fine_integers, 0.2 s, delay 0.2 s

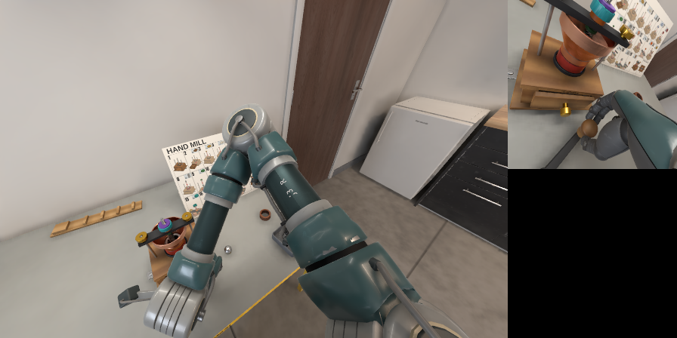R 358 -39 53, 1 1 -100, 83 -56 0, 25, tips 15 27 124, 23 68 125, 6 67 125, -10 40 62, -21 40 56. Base. Camera 125 -50 587, 66 -44 -61, -56 -83 0
35764,-3851,5277,-27714,-14755,-163,2520,1516,2705,12412,2347,6759,12486,615,6690,12484,-1009,4041,6169,-2130,3956,5601,0,0,0

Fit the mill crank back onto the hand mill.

38324,-4867,12750,-28605,-12915,-165,1015,1614,3696,12117,2349,6246,12387,616,6079,12283,-1001,4147,5721,-2095,4029,5256,4,-18,-5
